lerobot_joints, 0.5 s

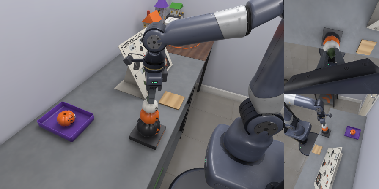R joints -13 14 92 0 74 167, 425 88 205, 0 0 -100, 44 -90 0, 25. Torso joints 487. Base. Camera 259 574 630, 30 -72 -63, -91 -41 3
{"j1.pos": -13.4, "j2.pos": 14.3, "j3.pos": 92.0, "j4.pos": 0.1, "j5.pos": 73.8, "j6.pos": 167.2, "grip.pos": 22, "t1.pos": 486.8, "forward.pos": 0.0, "left.pos": 0.0, "turn_left.pos": 0.0}

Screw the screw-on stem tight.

{"j1.pos": -13.3, "j2.pos": 14.1, "j3.pos": 92.1, "j4.pos": 0.3, "j5.pos": 73.4, "j6.pos": 167.8, "grip.pos": 36, "t1.pos": 486.9, "forward.pos": 0.0, "left.pos": 0.1, "turn_left.pos": 0.0}
